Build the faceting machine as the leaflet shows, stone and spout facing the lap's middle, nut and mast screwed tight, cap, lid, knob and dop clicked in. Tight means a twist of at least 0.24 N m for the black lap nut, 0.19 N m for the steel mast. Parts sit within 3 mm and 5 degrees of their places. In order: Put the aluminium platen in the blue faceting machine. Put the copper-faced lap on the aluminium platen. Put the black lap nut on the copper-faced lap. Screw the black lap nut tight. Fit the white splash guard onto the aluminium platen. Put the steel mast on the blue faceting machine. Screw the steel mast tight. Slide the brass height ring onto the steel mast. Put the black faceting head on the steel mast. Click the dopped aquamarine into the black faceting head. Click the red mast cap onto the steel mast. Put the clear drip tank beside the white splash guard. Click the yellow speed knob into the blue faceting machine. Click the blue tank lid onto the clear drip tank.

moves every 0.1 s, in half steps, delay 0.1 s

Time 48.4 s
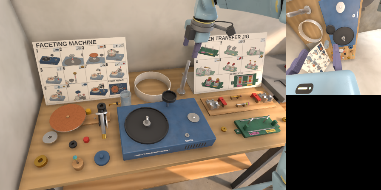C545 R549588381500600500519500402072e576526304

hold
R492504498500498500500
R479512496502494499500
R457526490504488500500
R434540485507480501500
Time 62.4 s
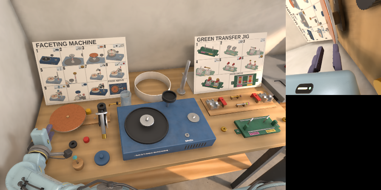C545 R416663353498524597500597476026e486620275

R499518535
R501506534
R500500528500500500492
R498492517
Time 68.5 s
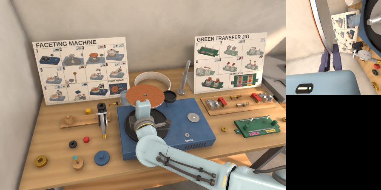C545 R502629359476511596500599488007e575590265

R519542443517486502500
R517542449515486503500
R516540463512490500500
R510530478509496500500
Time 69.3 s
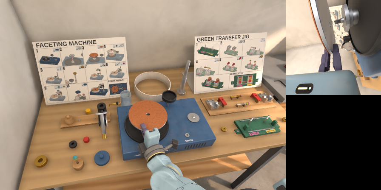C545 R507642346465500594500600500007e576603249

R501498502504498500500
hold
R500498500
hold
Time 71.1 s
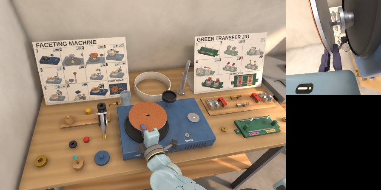C545 R506645347465503593501600497007e576603250

R500518500
R502516499
R502514499
R500510500
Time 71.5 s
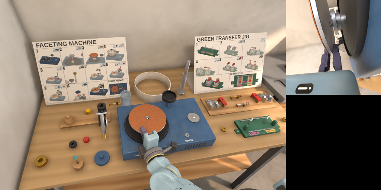C545 R506649347464503593501600497007e575607250

R502508499
hold
hold
R502500499497500499518
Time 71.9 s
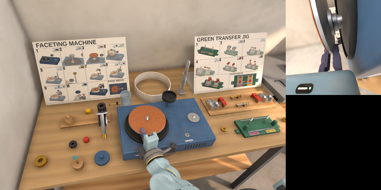C545 R506650347464503593501600498007e575608250

hold
hold
hold
hold
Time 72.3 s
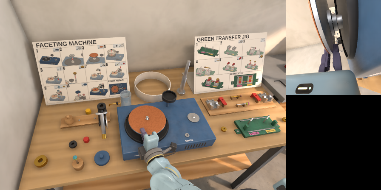C545 R506650347464504593502600497009e575607250

hold
R500500500
hold
R501500497
R502500496
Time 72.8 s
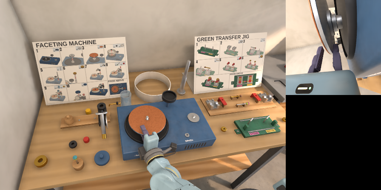C545 R507650347464504593502600497026e575607250

R505502488
R510502476
R514498464499500498500
R517492458495500498500
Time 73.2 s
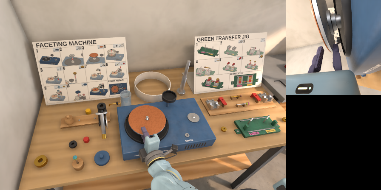C545 R508650343464504593502600496026e577606246

R522480467484500493500
R528468484469502486500
R533460506460502482516
R536460523454500480500e531362567
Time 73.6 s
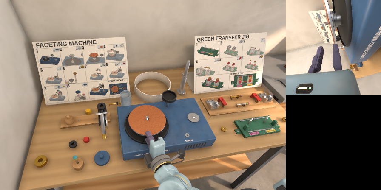C545 R513646338466522591509598480026e582585249

R536462530450498478500e538368587
R536464530451498479500e544372611
R536468530455500482500e549384631
R530470524461498483500e549408624
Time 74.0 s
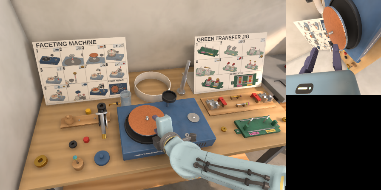C545 R521638344471557577523582448041e591558271

R522476518473498488500e539442593
R514488508483498491500e524470555
hold
R501498502497500499500
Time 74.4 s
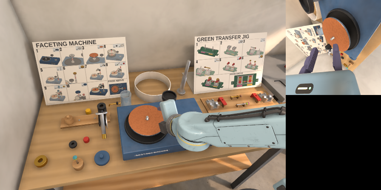C545 R525634347475572565530570435042e597550284

hold
hold
hold
R500502500
hold
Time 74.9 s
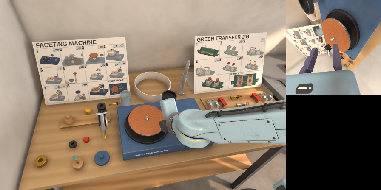C545 R525634347475572565530569434042e597550284

R497502499
hold
R500500500
hold
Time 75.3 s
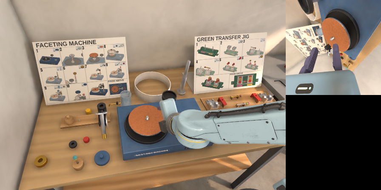C545 R525634347475572565530569434042e597550284

B501500500
B505500500
B513500500
B523500500
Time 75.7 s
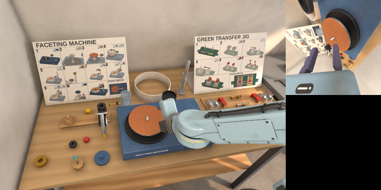C545 R524634347475572565530569434041e595550284

B532500500
B540500500
B546500500
B553500501
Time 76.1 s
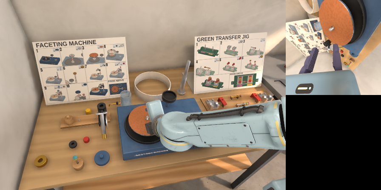C545 R509634344475572565530569434041e578550281

B559500501
B562500500
B565500500
B567500500
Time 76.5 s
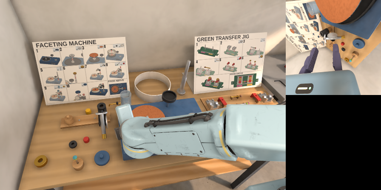C545 R484634339475572565530569434042e552550276

B568500501
B566500501
B563500500
B559500500
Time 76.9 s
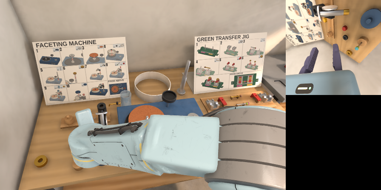C545 R455634334475572565530569434042e524550270

B555500500
B548500500
B541500500
B533500500
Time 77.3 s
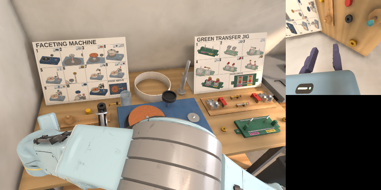C545 R432634330475572565530569434042e502550267

B523500500
hold
hold
hold
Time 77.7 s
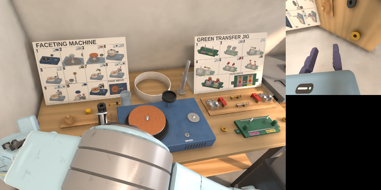C545 R424634328475572565530569434041e497550265

hold
hold
hold
R505512504494500497500
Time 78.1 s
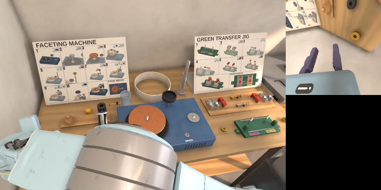C545 R425634328475572565530569434042e497550265

R512526509484500493500
R522546518470500487500e502500568
R531566522458498483500e499508592
R536582528449496479500e499520611
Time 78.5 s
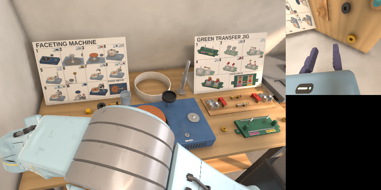C545 R428642331481583552535556424042e497550279

R539586528443496477500e496534619
R539584528444498479500e498544623
R536572523449498483500e503548615
R528552516463498487500
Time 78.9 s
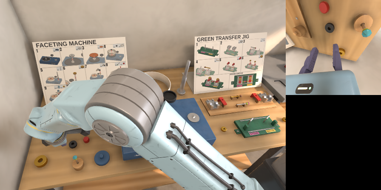C545 R436659336495598516542517411042e496559303

R516530512477498492500
R506514503489498497500
R504508502495500498500
R503504501
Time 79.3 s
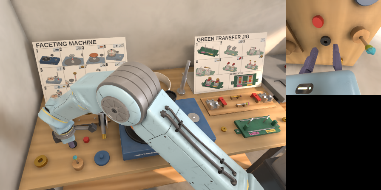C545 R439665338500600501544501410042e497563311

hold
hold
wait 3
R503500501
hold
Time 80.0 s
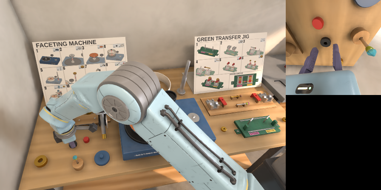C545 R440666339500600501543501410041e497563311

hold
hold
R498506501
R498514501
R498524504
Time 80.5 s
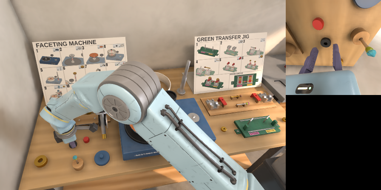C545 R440667339500600501543501410042e496564311

R496532505
R494530506
R494526506
R497516506
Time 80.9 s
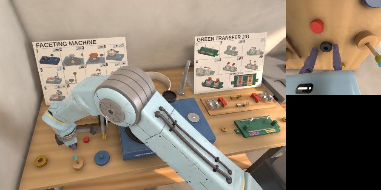C545 R439673340500600501543500410042e494568313

R499508503498500501480
hold
R500500500500500500500
hold
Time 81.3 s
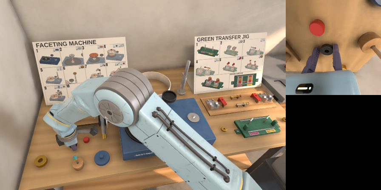C545 R439674340500600500543500410031e494569314

hold
hold
hold
R500494500
R503484501
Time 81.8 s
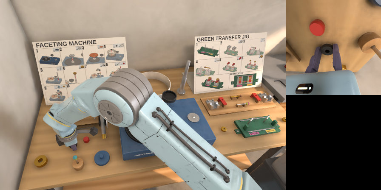C545 R439674340500600500543500410030e494569313

R514468504500498500500
R529452507500494500500
R551436513500490500500
R573424519500486500500
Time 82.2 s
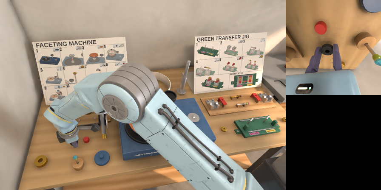C545 R443666341500600500546500411030e501560313

R588424521500482500500
R598430523499480498500
R608442524499478498500
R614452527499478498500
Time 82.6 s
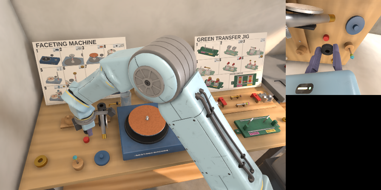C545 R463651346500600500558500418030e519545313

R620462529500476500500
R622468529500476500500
R624472528499476498500
R621474528499476498500
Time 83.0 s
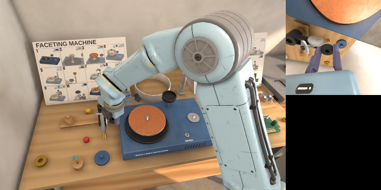C545 R488642352500600500571500430030e537536313

R613478525500478500500
R599484524500482500500
R570496518501486497500
R543508510501492497500
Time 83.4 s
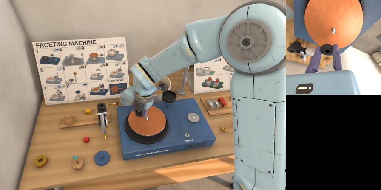C545 R512638357500600500581500442030e549531311

R521512504500496500500
R507510501
R500506500
hold
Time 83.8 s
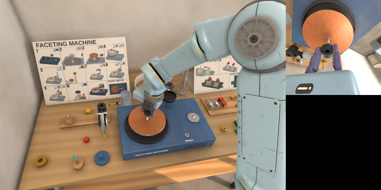C545 R515641358500600500583500444030e550532312

hold
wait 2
R498502501
R498506501
R500510500
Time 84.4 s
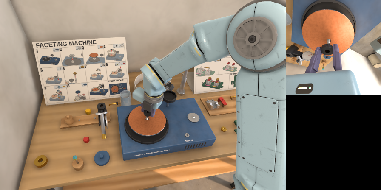C545 R515641358500600500583500444030e550532312

R501512497
R499512498
R498512501
R500512500
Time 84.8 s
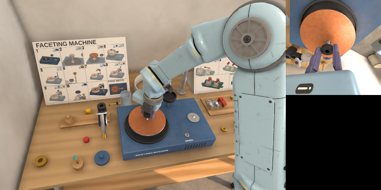C545 R515644358500600500583500444030e549533314

R500512500
R500512500
R500514500
R500510500
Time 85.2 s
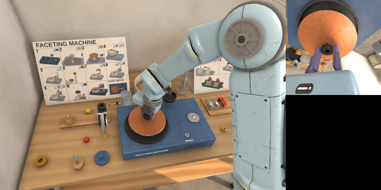C545 R515647358500600500583500444030e548534315

R500506500
hold
hold
R496506498500530500500
R493506492500562500500
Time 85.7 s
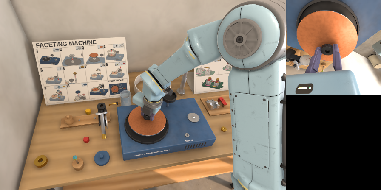C545 R515647358500600500581500442030e547534315

R491506492500590500500
R486506492498608501500
R483506494498618501500
R482506496498618501500
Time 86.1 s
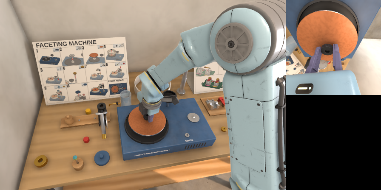C545 R513647356500600500524500403030e541534311

R482506501498616501500
R481506504498616501500
R483506507497618499500
R485506511498618501500
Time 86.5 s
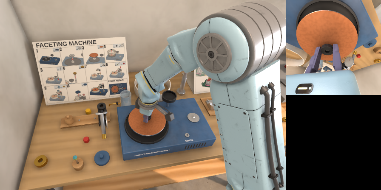C545 R510647356500600500440500420030e533535307

R486506512498618501500
R490506515498618501500
R493506516498620501500
R497506515498618501500
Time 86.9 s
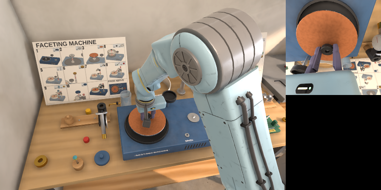C545 R508647359500600500400501495030e524538304

R502508515498618501500
R503508514498618501500
R507508512498620501500
R509508508498618501500
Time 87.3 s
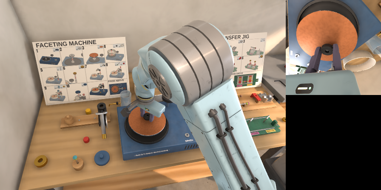C545 R509647362500600500433501574030e515542302

R513508506500618500500
R513508502500620500500
R513508499500618500500
R513510495498618501500
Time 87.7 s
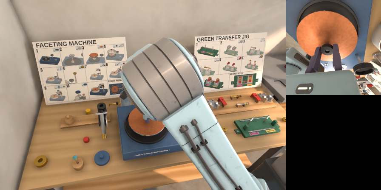C545 R512647364500600500515500599030e506548298

R511510491497620499500
R509510488497620499500
R508510486499620498500
R505510484499618498500
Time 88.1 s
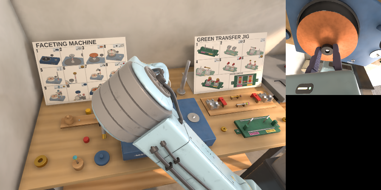C545 R515647362499600500586501551030e494557294

R501510481499618498500
R496510481497616499500
R496510484497600499500
R493510488497576499500
